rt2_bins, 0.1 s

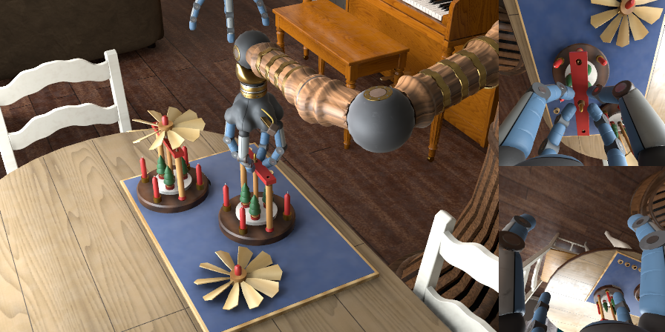R 684 -493 310, 0 0 -100, 0 100 0, 195, tips 0 -110 179, 109 0 179, 0 109 179, -109 0 179. L 655 93 197, 1 0 -100, 46 89 1, 31, tips 0 25 178, 26 -5 177, 3 -25 177, -25 3 177. Camera 733 1381 1055, -4 -83 -56, -100 7 -3

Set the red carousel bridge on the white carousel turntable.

0 128 128 128 128 128 128 0 128 128 128 128 128 128 128 128 128 128 128 128 128 128 127 128 128 128 234 128 128 128 128 128 128 128 128 128 128 128 128
